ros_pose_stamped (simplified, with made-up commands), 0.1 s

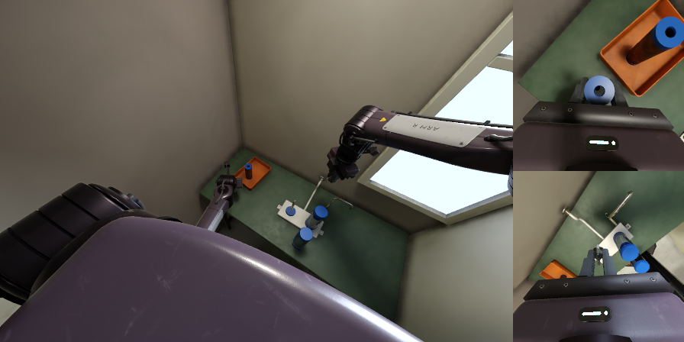R 573 -70 284, 0 0 -100, -78 -63 0, 14. L 475 351 63, 43 24 -87, 49 -87 0, 39. Base. Camera 121 33 850, 51 25 -82, 45 -89 0
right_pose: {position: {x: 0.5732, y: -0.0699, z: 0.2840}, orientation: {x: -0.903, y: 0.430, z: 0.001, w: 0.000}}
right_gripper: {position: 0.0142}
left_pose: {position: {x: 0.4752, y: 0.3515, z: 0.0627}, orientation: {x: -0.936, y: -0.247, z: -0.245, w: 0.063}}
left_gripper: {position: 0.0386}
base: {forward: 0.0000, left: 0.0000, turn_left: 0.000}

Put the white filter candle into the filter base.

right_pose: {position: {x: 0.5735, y: -0.0699, z: 0.2839}, orientation: {x: -0.903, y: 0.430, z: 0.001, w: 0.001}}
right_gripper: {position: 0.0001}
left_pose: {position: {x: 0.4754, y: 0.3517, z: 0.0696}, orientation: {x: -0.935, y: -0.246, z: -0.246, w: 0.063}}
left_gripper: {position: 0.0336}
base: {forward: -0.0002, left: 0.0002, turn_left: 0.000}
